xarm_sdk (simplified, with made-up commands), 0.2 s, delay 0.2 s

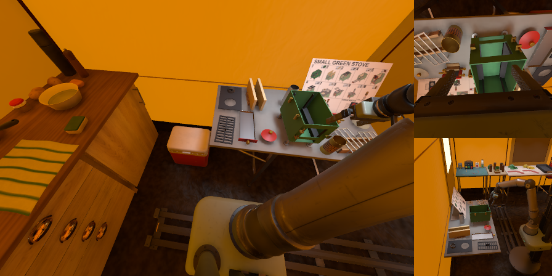R 438 -330 248, 37 5 -93, -5 100 3, 110. Base. Camera 4 159 667, 56 8 -82, 13 -99 0
arm.set_servo_cartesian([437.8, -330.4, 248.4, 178.2, 21.7, -177.6])
arm.set_gripper_position(850)
base.move(0.0, 0.0, 0.0)

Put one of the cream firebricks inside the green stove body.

arm.set_servo_cartesian([448.9, -319.8, 254.8, 180.9, 22.2, -170.3])
base.move(0.0, -0.1, 0.0)
